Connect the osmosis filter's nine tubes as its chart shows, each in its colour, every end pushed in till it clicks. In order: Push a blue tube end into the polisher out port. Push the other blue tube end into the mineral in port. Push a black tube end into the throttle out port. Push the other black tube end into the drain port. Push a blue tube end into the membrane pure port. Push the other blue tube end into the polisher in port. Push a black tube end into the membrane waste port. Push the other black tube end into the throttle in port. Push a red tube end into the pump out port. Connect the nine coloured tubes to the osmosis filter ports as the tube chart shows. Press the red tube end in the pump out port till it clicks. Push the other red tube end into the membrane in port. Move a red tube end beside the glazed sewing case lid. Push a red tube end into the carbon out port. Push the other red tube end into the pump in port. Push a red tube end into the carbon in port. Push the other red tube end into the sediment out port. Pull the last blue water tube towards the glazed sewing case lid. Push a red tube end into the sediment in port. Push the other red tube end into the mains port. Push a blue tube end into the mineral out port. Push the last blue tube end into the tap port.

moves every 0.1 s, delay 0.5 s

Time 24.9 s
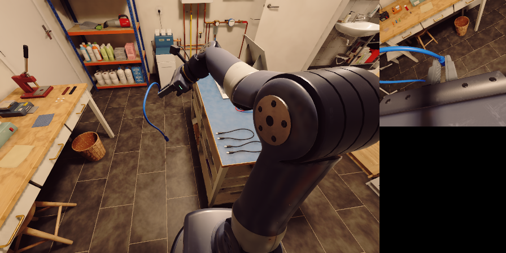C548 R474586367423563510512500599012e538531280

B503544433
B503546431
B503548427
B504551423
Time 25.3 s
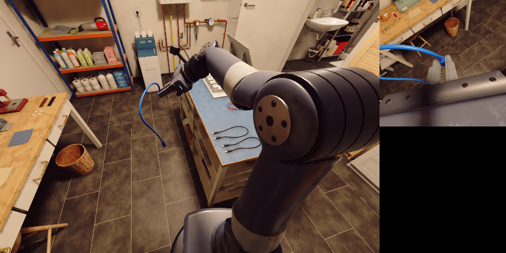C548 R474586367423563510512499599012e539531280

B504554420
B504554419
B504555417
B504555416
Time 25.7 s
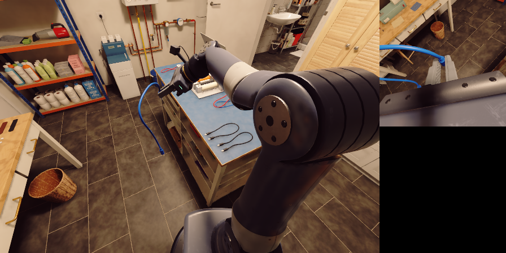C548 R474586367423563510512500599012e539531280

B504555416
B504554418
B504555418
B504552421
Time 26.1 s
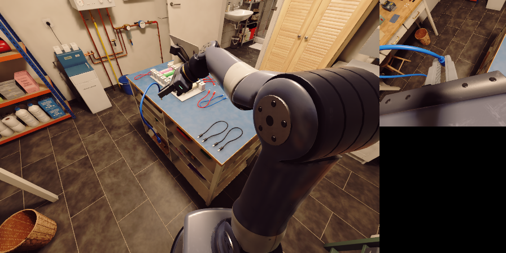C548 R474586367423563510512499599012e539531280

B504551423
B504549426
B503546430
B502544434
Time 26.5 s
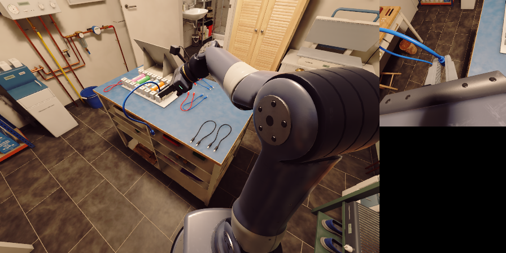C548 R474586367423563510512499599012e540531280

B502541439
B502537445
B502533450
B501529456
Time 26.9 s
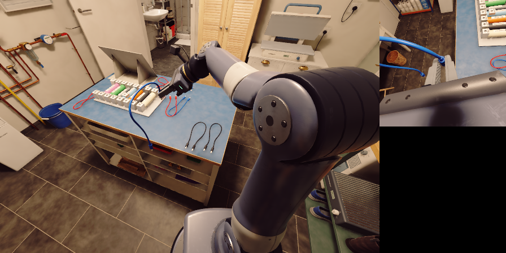C548 R474586367423563510512499599012e539531280

B501525462
B501520470
B500515477
B500510484
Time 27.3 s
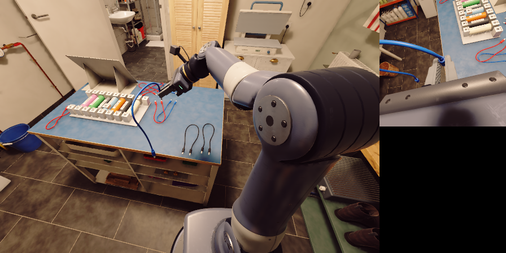C548 R474586367423563510512500599012e539531280

B500506491
B500504497
B500506500
B500513500
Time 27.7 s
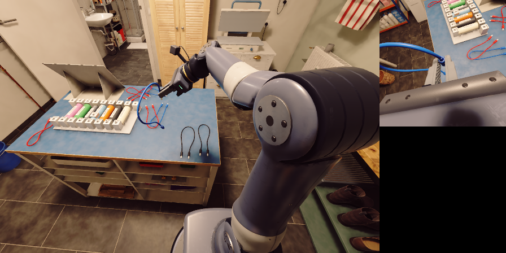C548 R474586367423563510512500599012e538531280

B501521499
B501528499
B501535499
B501541498
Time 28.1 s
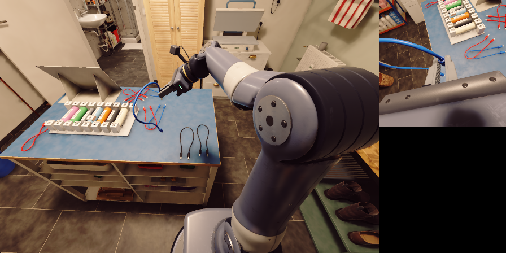C548 R474586367423563510512500599012e538531280

B501547498
B501553498
B502558497
B502561497
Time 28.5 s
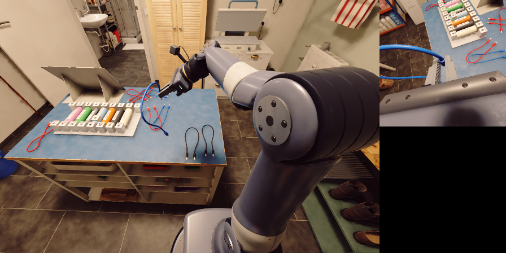C548 R474586367423563510512500599012e539531280

B502564497
B502569497
B502570497
B502572497
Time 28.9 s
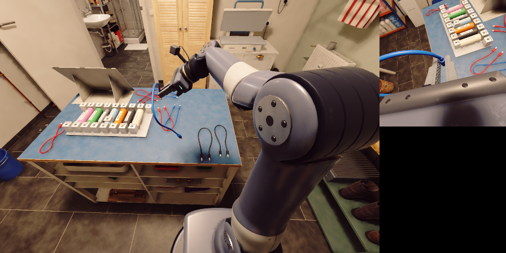C548 R474586367423563510512499599012e540531280

B502571497
B502571497
B502569497
B502568497
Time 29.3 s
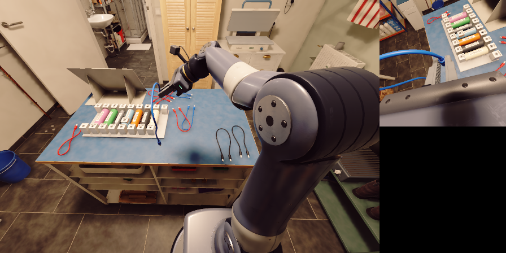C548 R474586367423563510512500599012e541531280

B502565497
B502561497
B501557498
B501552498
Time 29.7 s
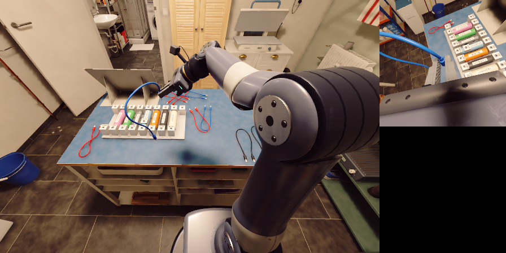C548 R474586367423563510512500599012e541531280

B501547498
B501541498
B501534499
B501527499
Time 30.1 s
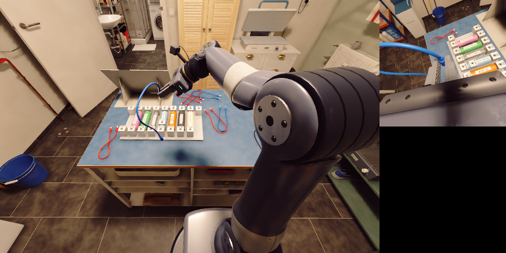C548 R474586367423563510512499599012e541531280

B501520499
B501513499
hold
hold
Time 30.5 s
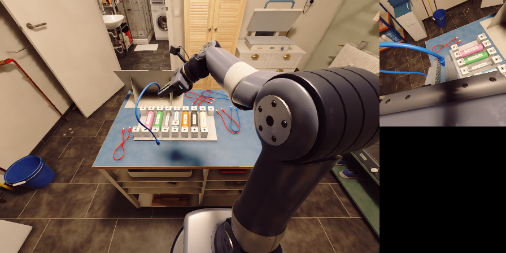C548 R474586367423563510512500599012e540531280

hold
hold
hold
hold
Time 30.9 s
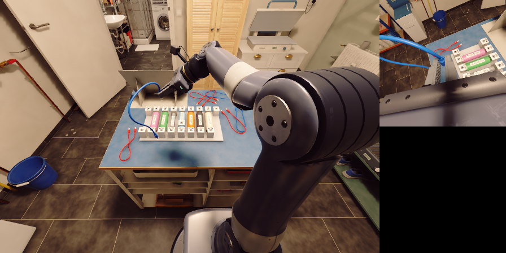C548 R474586367423563510512500599012e538531280

hold
B501500501
B509503503
B520506507
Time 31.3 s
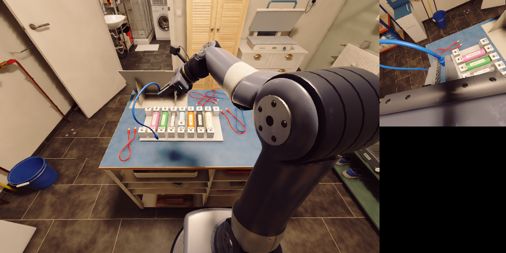C548 R474586367423563510512499599012e538531280

B524507508
B516505506
hold
hold
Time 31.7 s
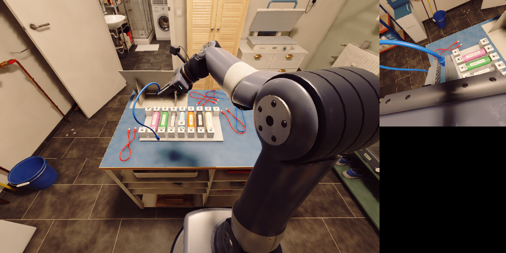C548 R474586367423563510512499599012e538531280

hold
hold
hold
hold
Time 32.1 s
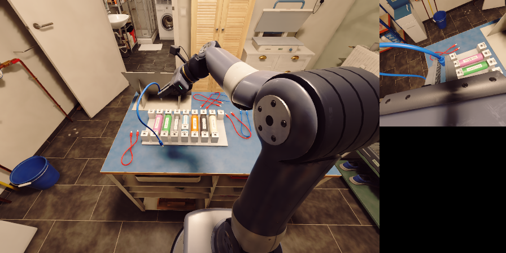C548 R474587367423563509512500599012e538531279

hold
hold
hold
hold
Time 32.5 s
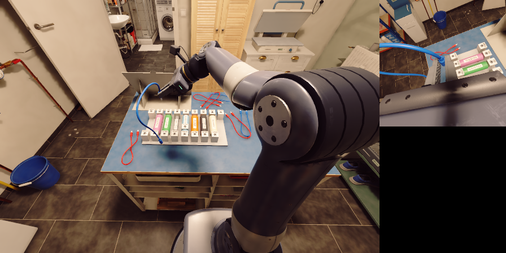C548 R474586367423563510512500599012e538531280

hold
hold
hold
hold
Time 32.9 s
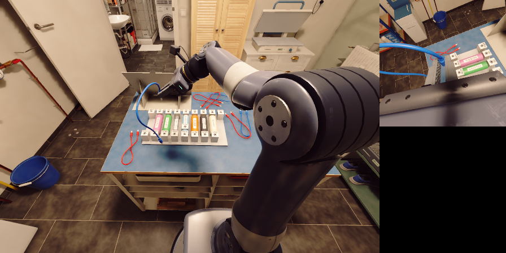C548 R474586367423563510512500599012e538531280

hold
hold
hold
hold
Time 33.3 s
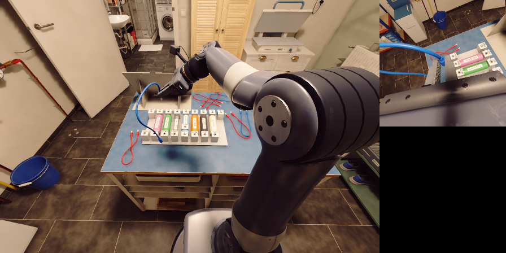C548 R474586367423563510512500599012e538531280

hold
hold
hold
hold
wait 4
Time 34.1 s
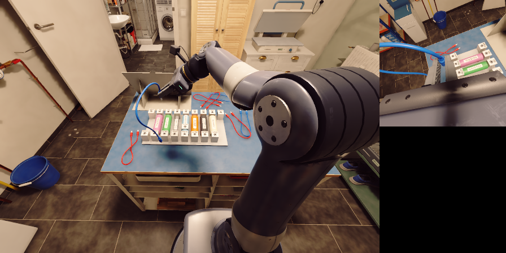C548 R474586367423563510512500599012e538531280

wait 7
R501500499
R500504499
R499509499
R499517499
R499525499
R498533499
R498537499
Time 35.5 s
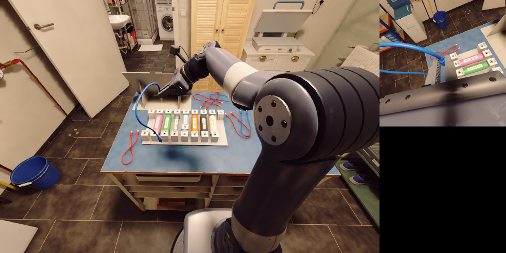C548 R474587367423563510512499599012e538531280

R499539499
R500539499
R501540499
R501540499
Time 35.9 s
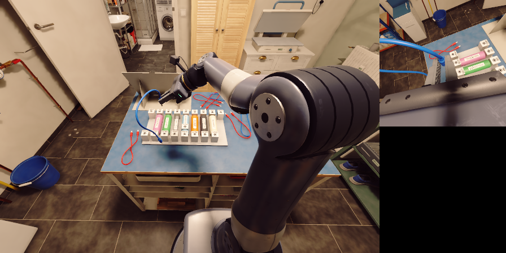C548 R473596367423563510512500599012e537532282

R500539500500500501500
R500539500
R501539501
R501538501500501500500
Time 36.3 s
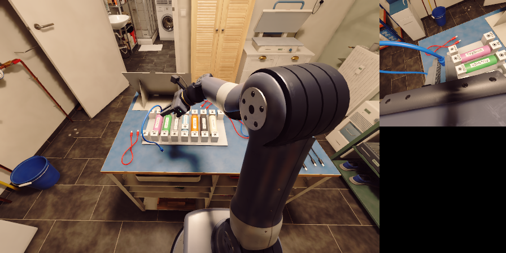C548 R472613366423563510512500599012e535534288

R501533501
R501527501
R501518501
R501511500
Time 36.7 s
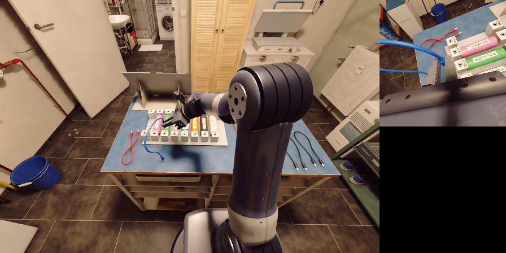C548 R472631366422562510512500599012e533538297

R501504500
hold
hold
hold
